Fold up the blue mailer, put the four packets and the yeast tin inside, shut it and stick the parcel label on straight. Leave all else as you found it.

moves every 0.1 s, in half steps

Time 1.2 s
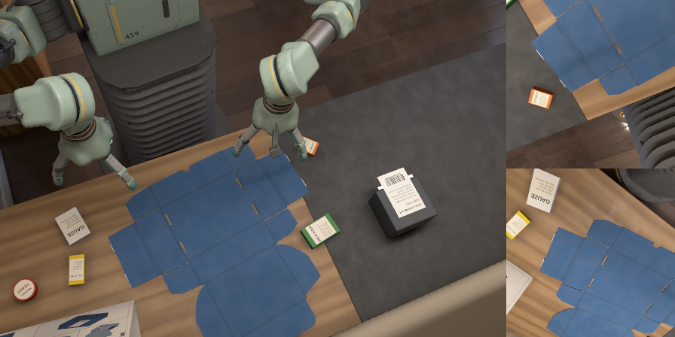C566 R441726345500600500588500547142t500418647i571541647m429541647e375689351 L528737370500600500412500453142t500582647i571459647m429459647e560688431

R499498502 L499498502
R499504502 L499504504
R499516502e503520497 L499518504e498520495
R501534503e505536498 L500534504e500538496
R500544504e504548500 L501544503e497550497
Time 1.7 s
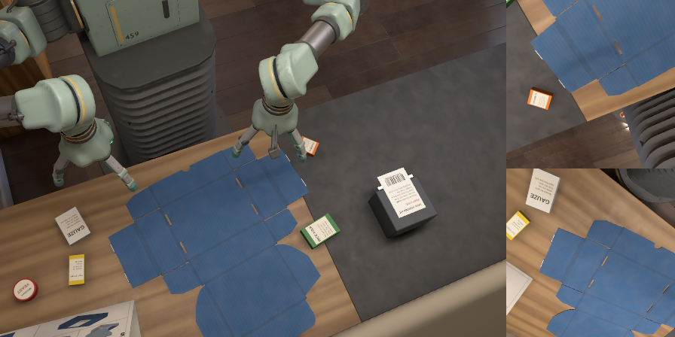C566 R441728345500600500588500547142t500418647i571541647m429541647e375691351 L528739370500600500412500453142t500582647i571459647m429459647e561689431

R500542504e504548500 L501542503e497550497
R500526504
L499512502
hold
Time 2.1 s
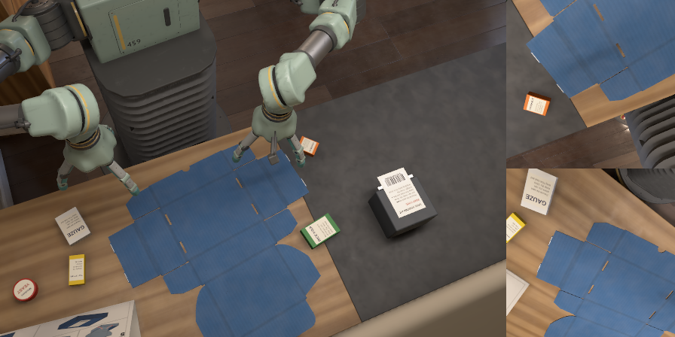C566 R442733345500600500588500547142t500418647i571541647m429541647e375697351 L528745369500600500412500453142t500582647i571459647m429459647e560695431

hold
R499500502
Lt500505498i504498498m496498498
Lt500514492i512493493m488493493
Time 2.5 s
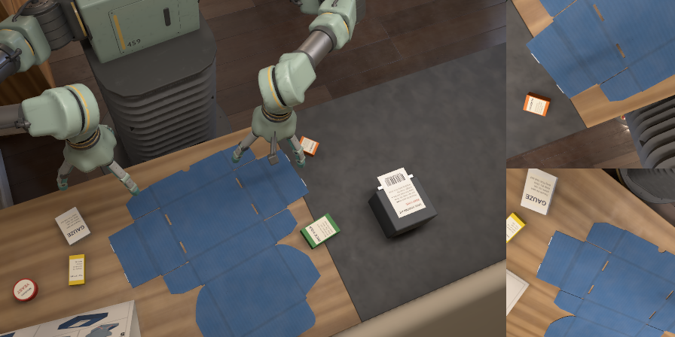C566 R441733345500600500588500547142t500418647i571541647m429541647e375697351 L528745369500600500412500453142t500585646i573458646m427458646e560695431

Lt500523485i520489486m480489486
Lt500522483i520488484m480488484
Lt500515488i514492488m486492488
Lt500507493
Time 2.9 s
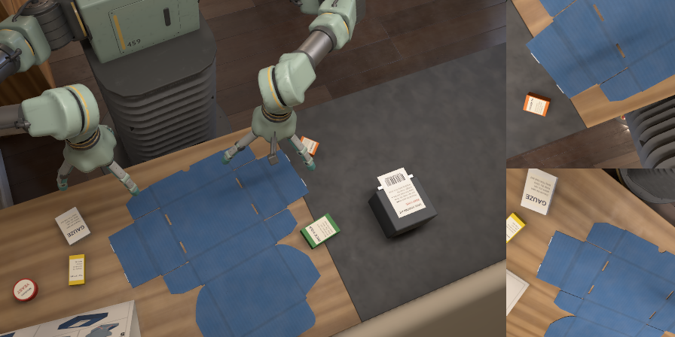C566 R441733345500600500588500547142t500418647i571541647m429541647e375697351 L528745369500600500412500453142t500609628i593446630m407446630e560695431

Lt500501498
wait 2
Rt500495498i504503498m496503498
Rt500486492i513507493m487507493
Rt500478485i520511486m480511486
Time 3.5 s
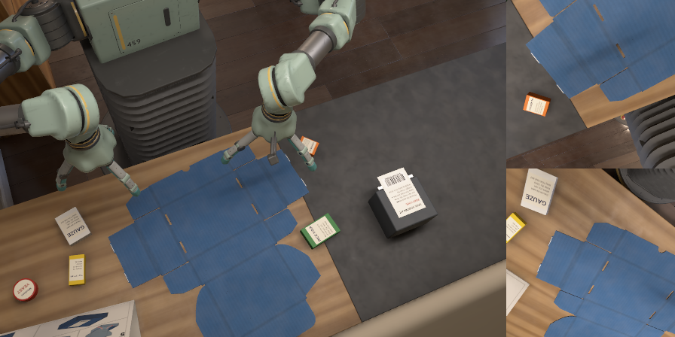C566 R441733345500600500588500547142t500413644i575543645m425543645e375697351 L528745369500600500412500453142t500609627i595445629m405445629e560695431

Rt500477483i520512484m480512484
Rt500485487i514508487m486508487
Rt500494494
Rt500499498i503502497m497502497
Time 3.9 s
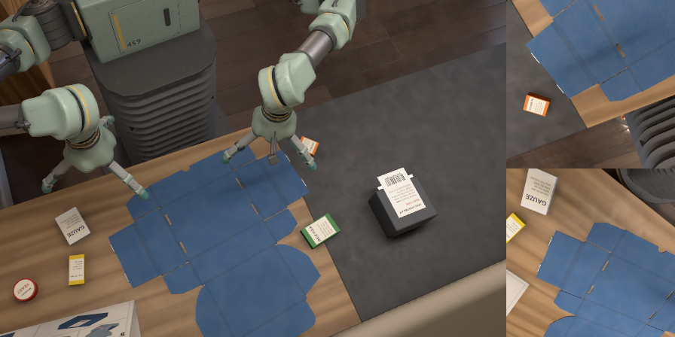C566 R441733345500600500588500547142t500391627i593554630m407554630e375697351 L528745369500600500412500453142t500609627i595445629m405445629e560695431

hold
R500500500t500504503i495497503m505497503 L503500503498496499500
R505516481497496507500t500512510i489493509m511493509 L519510501493472497500
R510534461495492513500t500512510i489493508m511493508 L539520499485444494500
R515550442494490521500t500513510i490494508m510494508 L557530496479420492500
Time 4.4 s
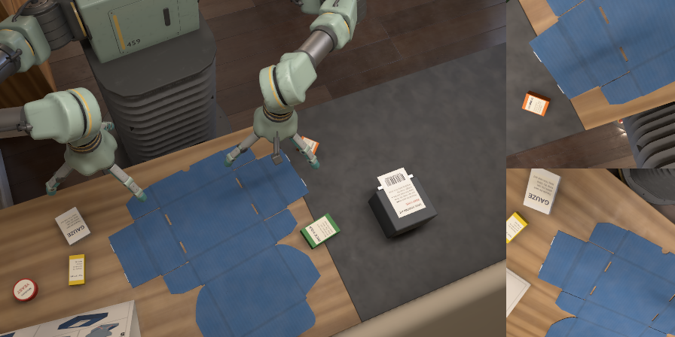C566 R442735343498600500588502548142t500401635i586549636m414549636e377697351 L529746369501600498417500445142t500609627i595445629m405445629e562697432

R519558432494488523500t500512508i491495506m509495506 L568536495476408491500
R519560430493488525500t500511507i489494508m511494508 L570538494474404490500
R518560430491486524500t500510507i490495507m510495507 L570538494474404490500
R516560429491486524500t500505502i490495505m510495505 L568538495474404490500
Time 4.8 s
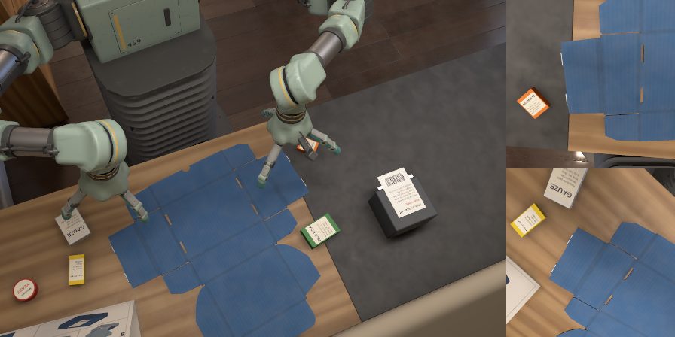C566 R444744332486599496584514553142t500414644i575543644m425543644e384697349 L540752368510599488451494413142t500609627i595445629m405445629e567702437

R516560429491486524500t500498499i498499501m502499501 L567536493474404490500
R515562426491488524500t500501500i499499501m501499501 L567538493474402490500
R516562427491488524500 L567538491474402490500
R516562427491488524500t500507502i489494504m511494504 L569538492474402490500
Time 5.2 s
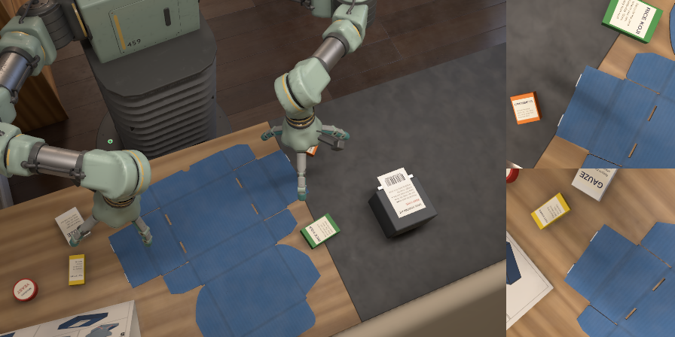C566 R446754321474596491577526558142t500416645i572541646m428541646e394699347 L551758366522596483498483402142t500609627i595445629m405445629e570707439

R516562429491486524500t500502501i499500500m501500500 L569538493474402490500
R515564431492486522500m498501499 L567536491472402490500
R514568435492488522500i505503498 L567538491474402490500
R512574445493490519500 L567538491474402490500
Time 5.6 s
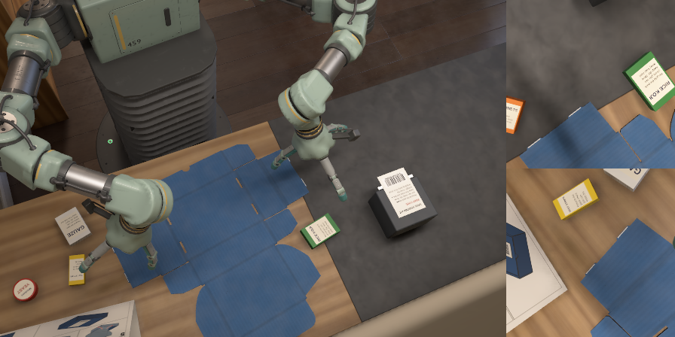C566 R449763310463592485569538561142t500418646i570541647m430541647e405703346 L561763365535592484544469416142t500609627i595445629m405445629e571712438

R509580454494492515500 L566544490474406490500
R506584468496494511500i501500500 L558564492476416489500e488536470
R503580480 L548588492480430490500e488542470
R501572492 L532600495488452493500
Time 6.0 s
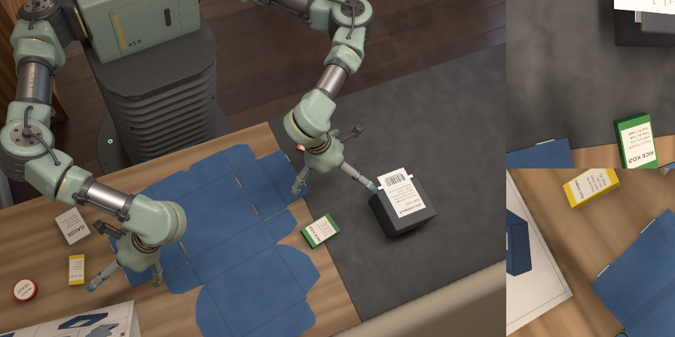C566 R450776304457588482564544563142t500418646i571541647m429541646e412711345 L571772363545589492574458447142t500609627i595445629m405445629e570717434

R499558497497498501500 L518596498493472497500
R497538501 L508568501e496536488
R497520501 L501540503
hold
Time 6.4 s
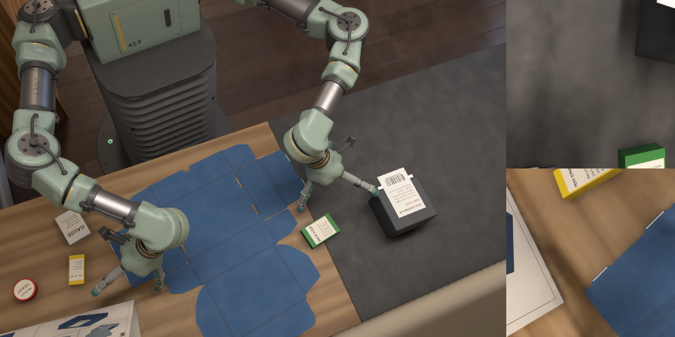C566 R450783303456588481563545563142t500418646i571541647m429541646e412716344 L574785363547588495579456458142t500609627i595445629m405445629e569722432

hold
hold
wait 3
R498496506 L497494503
R498494506
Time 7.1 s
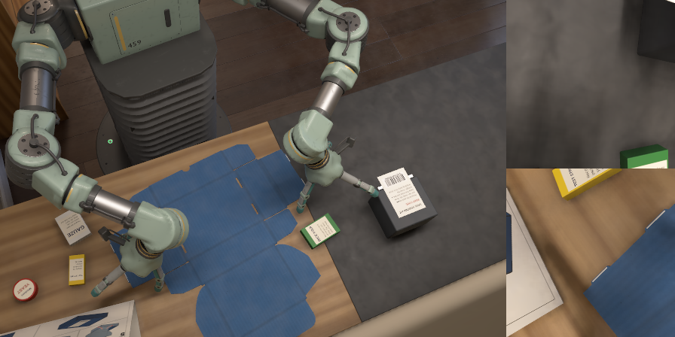C566 R450784303457588481563545563142t500418646i571541647m429541646e412716344 L574785363547588495579456458142t500609627i595445629m405445629e569722432

hold
L499496504
hold
hold
R497500501 L499500502
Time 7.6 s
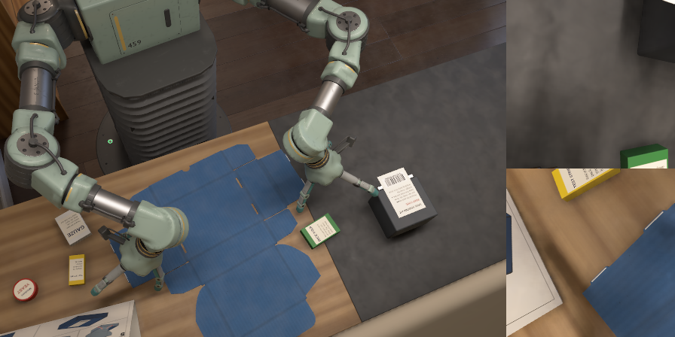C566 R450783304457588481563545563142t500418646i571541647m429541646e412716344 L573785363547588495579456458142t500609627i595445629m405445629e569722432

R497506501 L499504502
R497510501 L499508502
R499514502 L497512501
R499514502 L497514501
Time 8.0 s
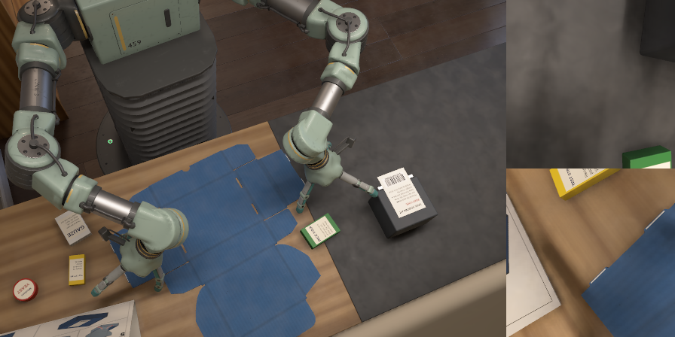C566 R450785303457588481563545563142t500418646i571541647m429541646e412717344 L573787363546588495579456458142t500609627i595445629m405445629e569723432

R499514504 L497514501
R499514504 L499514502
R499514504 L499514502
R497496501 L499496502m499499499
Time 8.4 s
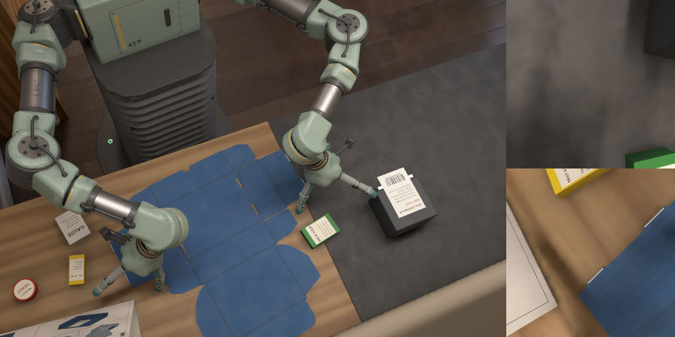C566 R450786304457588480564545563142t500418646i571541647m428540647e412718343 L573788363546589494580456459142t500609627i595445629m405446629e570724432

hold
Rm501502500
hold
Rm500501500
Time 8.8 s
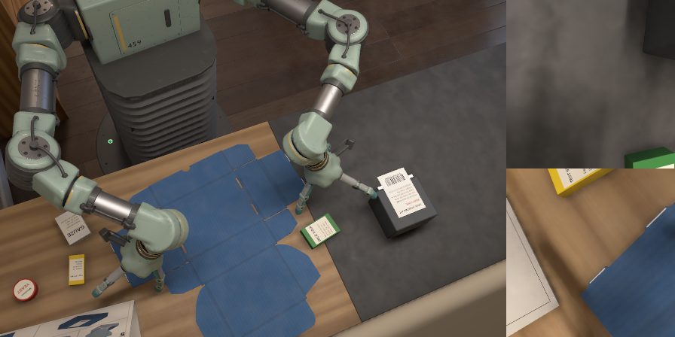C566 R450786303457588481564545563142t500418646i571541647m429541646e412718343 L573788363546589494579456458142t500609627i595445629m404445628e569724432

hold
R493498514502502501500 L495496509
R483498534503504499500 L489496517502504501500
R468498563505508498500 L481496534504506501500
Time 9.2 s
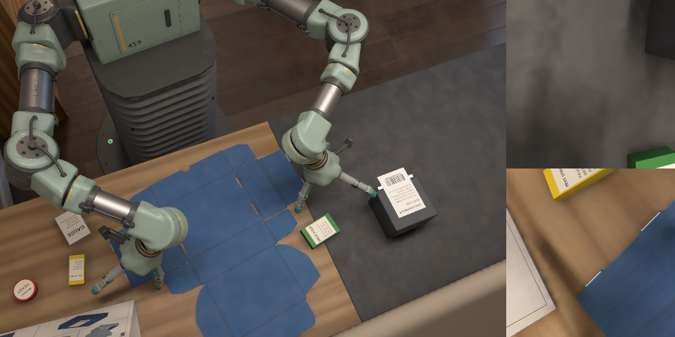C566 R449786305457588482564544563142t500418646i571541647m428541646e411717343 L573788364546588494579456458142t500609627i595445629m404445628e570724432

R451496593507510498500m501500500 L474496548507510503500
R439496614510512497500 L467496560509512503500
R434496627511514498500 L465496566509514503500
R434498627511514498500 L462496567509514503500
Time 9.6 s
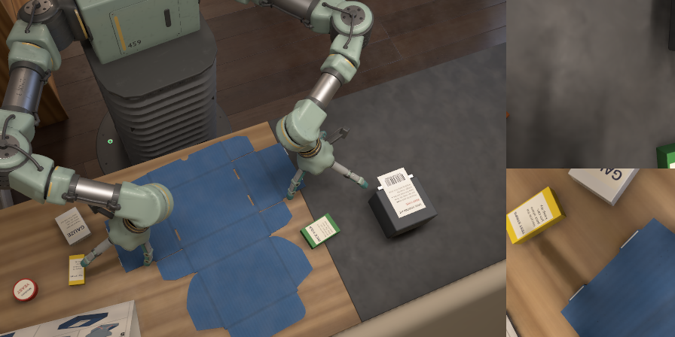C566 R441786322458590488569541560142t500418646i571541647m428541646e400716343 L568788372545589495577459451142t500609627i595445629m404445628e572722437

R436498619511514498500 L466496562509514503500
R445498603510512497500m502500501 L469496555509512503500
R456498584509510499500 L477498545507510505500
R469498559 L482498532
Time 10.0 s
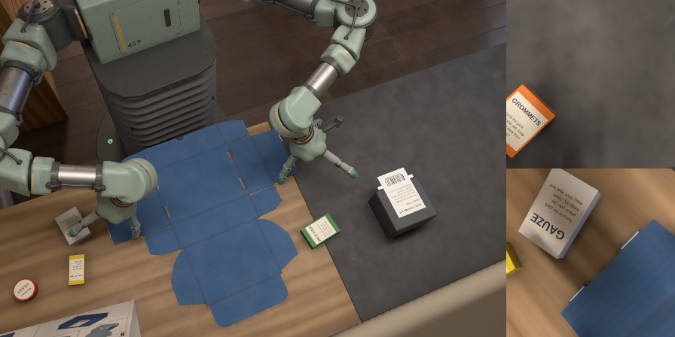C566 R433786337458591494573537558142t500418646i571541647m428541646e389717343 L564787380543590496574462445142t500609627i595445629m404445628e574721441

R480498535
L495498509502502501500
Rm503500501
hold
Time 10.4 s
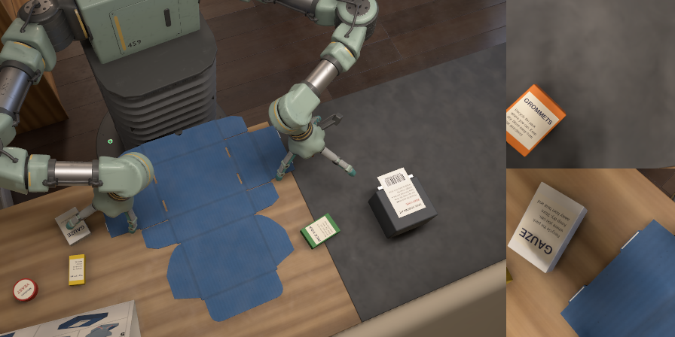C566 R431786340458591496573537557142t500418646i571541647m428541646e387717343 L563787381542591496574463444142t500609627i595445629m404445628e575721442

hold
R499498502m503499501
R503500499 L502498501 B498500499
R507500494 L505498498 B496500498
R509498488 L508496495500498500500 B494501497
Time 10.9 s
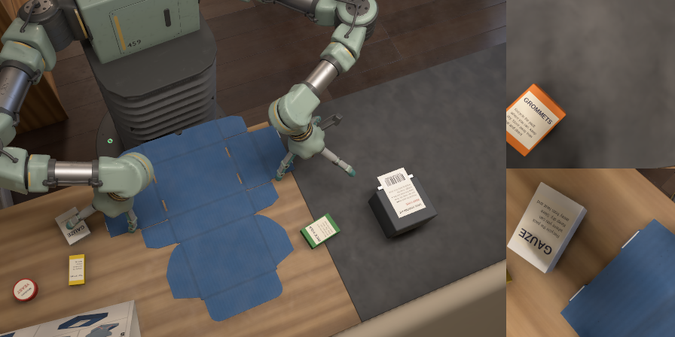C566 R431786340458591496573536557142t500418646i571541647m429541646e387717344 L563788381542591496574464443142t500609627i595445629m404445628e575721443

R512498485 L511496493m501500501 B492501496
R516498478500498500500 L515498488 B490502495
R522498474 L516498487500498500500 B488502495
R523498470500496500500m503500502 L519498483 B486502494
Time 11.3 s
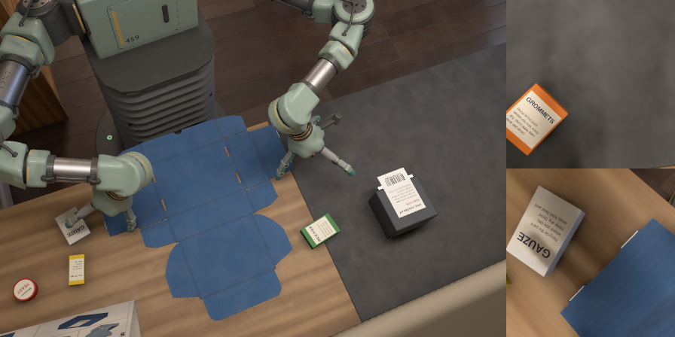C566 R431786340458591496574536557142t500418646i571541647m429541646e386717348 L563787382542591496574464443142t500609627i595445629m404445629e573721444

R528498468 L521498482500496500500 B485501493
R527498465502496501500 L524496481 B484502492
R530500462502496501500m503500501 L524496479501496498500m500500499 B483502492
R533500458499494502500 L529498478501496498500 B483503492
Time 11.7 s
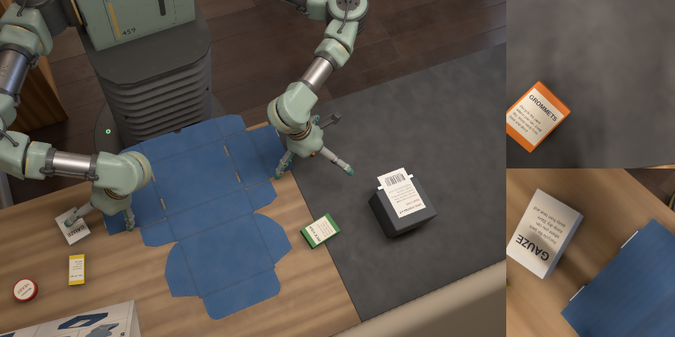C566 R430785341459591497574536557142t500418646i571541647m429541647e387717354 L562787382542591497574464443142t500609627i595445629m405445629e570721446

R535500459499494502500 L528498478499496497500 B483502492
R533500458m502500500 L528498478498496499500 B483502492
R534500458500496500500 L529498476498496499500m497498497 B482502492
R530500459500496500500 L526498477500496500500 B483502493
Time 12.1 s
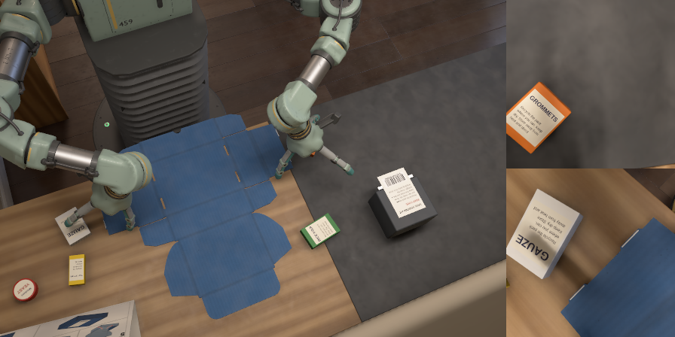C566 R430785341458591496574536557142t500418646i571541647m430541647e388716362 L562787382542591496574464443142t500609627i595445629m407446630e566722448

R530500463 L525498479501496498500 B484502493
R527498464499496502500 L523496480501496498500m497497497 B486502493
R527498466499496502500 L520498481m498498498 B487502494
R523498471499496502500 L519498485500496500500 B488502495
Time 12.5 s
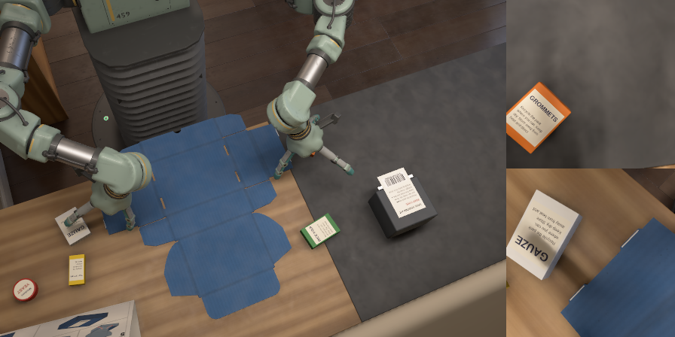C566 R430786341458591496574536557142t500418646i571541647m430541647e390717368 L562787382542591497574464443142t500609627i595445629m403444627e562722449

R520500474500496500500 L516498488m501501501 B490501496
R516500482m500501500 L513496491 B492501496
R513500485 L510496493 B494501497
R507500490m499502499 L506498493
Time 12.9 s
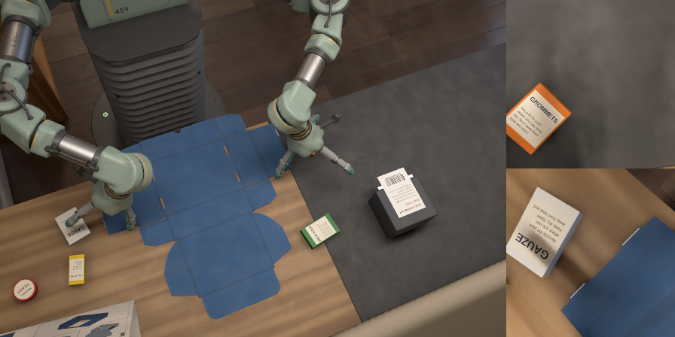C566 R431786341458591496574536557142t500418646i571541647m431540647e392717372 L562787382542591497574464443142t500609627i595445629m404445628e560723450

R504498495
Rm497502499
Rm497502499
Rm497502499
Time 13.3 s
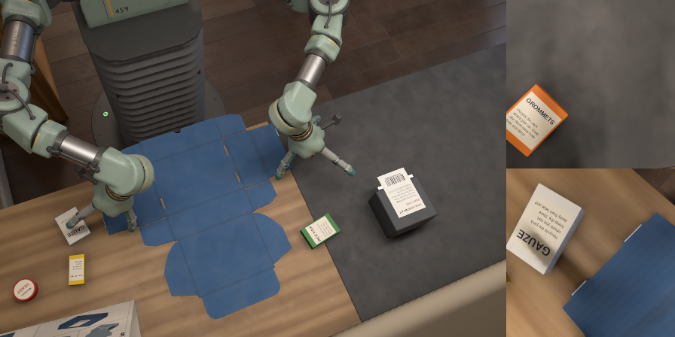C566 R431786340458591496574536557142t500418646i571541647m430541647e393717372 L563788382542591497574464443142t500609627i595445629m405445629e560723450

hold
Rm498501499 L499496502
hold
Rm500499500
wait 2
R506470502499498498500m501499500 L499486498
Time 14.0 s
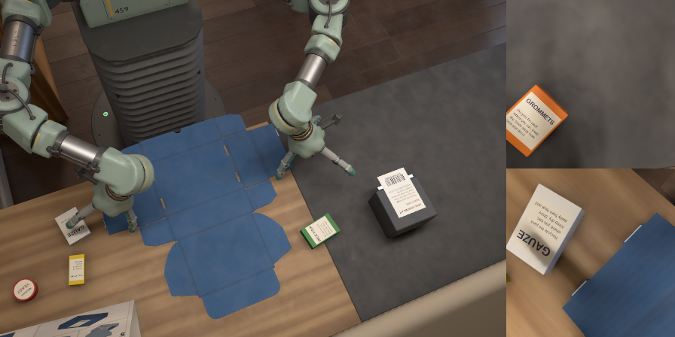C566 R431786340458591496574536557142t500418646i571541647m428541646e393717372 L563787382542591497574464443142t500609627i595445629m405445629e560723450

R515446504498494493500 L500474494
R541438530492486483500 L504464485499500504500
R567450564487480473500 L510460478496500507500
R587470592484474467500 L518470474494500513500
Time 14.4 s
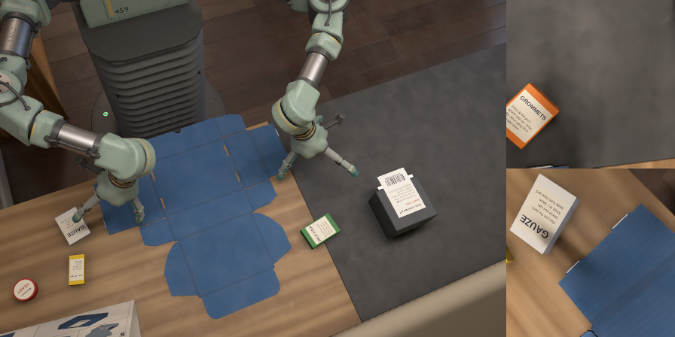C566 R438778344466594490572533561142t500418646i571541647m429541646e392713373 L564783379540592496575465444142t500609627i595445629m405445629e559721450

R599482608481472464500 L524484471492502514500
R602488613482472462500 L529498471491504516500
R604490614482472462500 L531506471491504518500
R603490616482472460500 L531508471491504518500
